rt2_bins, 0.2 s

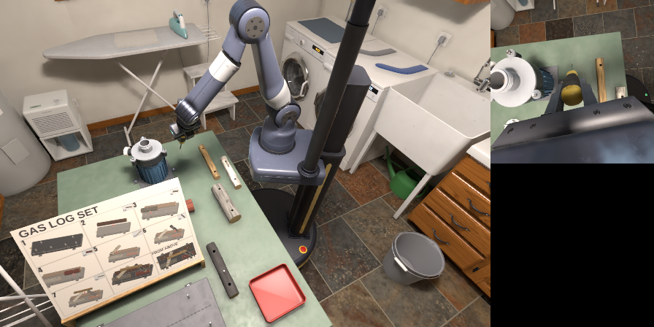R 457 43 992, 28 -41 -87, -77 -63 5, 31. Base. Camera 197 848 1724, 0 -68 -74, -100 -4 5

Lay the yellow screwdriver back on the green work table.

0 114 127 100 122 116 116 197 128 128 128
